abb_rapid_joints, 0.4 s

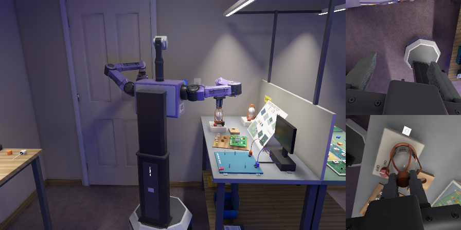R joints 113 77 67 109 61 106 128, 464 -375 197, 0 0 -100, 76 -65 0, 23. L joints 152 60 38 103 -28 -109 64, 471 350 324, 0 0 -100, 0 -100 0, 94. Torso joints 835. Base. Camera -1538 -665 731, 90 32 -29, 33 -94 -1
T_ROB_R: MoveAbsJ [113.4,76.6,66.5,108.7,61.3,105.9,128.2], vmax, fine, tool0;
T_ROB_R: g_MoveTo 23.0;
T_ROB_L: MoveAbsJ [152.1,60.3,37.5,102.6,-28.2,-109.3,64.1], vmax, fine, tool0;
T_ROB_L: g_MoveTo 94.0;
Set_torso [834.9];
Set_base [0.0,0.0,0.0];

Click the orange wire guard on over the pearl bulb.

T_ROB_R: MoveAbsJ [112.8,76.7,66.3,108.9,61.3,104.9,128.7], vmax, fine, tool0;
T_ROB_R: g_MoveTo 0.3;
Set_base [-0.1,0.0,0.0];
